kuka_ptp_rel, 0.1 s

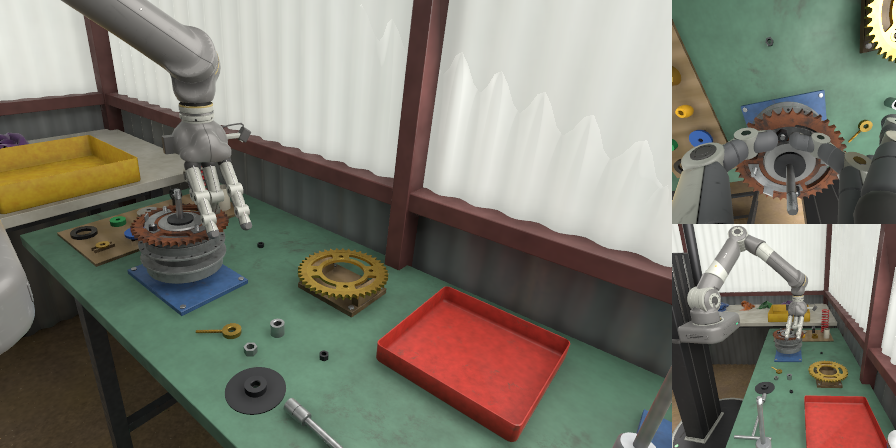R joints -76 43 -68 119 33 64 60, 487 174 880, 0 0 -100, -12 -99 0, 13, tips 0 -20 158, 30 123 158, 0 16 160, -30 121 160. Torso joints 705. Base. Camera 140 -581 1243, 61 66 -44, 75 -66 5

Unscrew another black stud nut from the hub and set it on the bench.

PTP_REL {A1 -1.25, A2 2.82, A3 -2.55, A4 -0.02, A5 1.80, A6 2.99, A7 8.92}
GRIP(12.5)
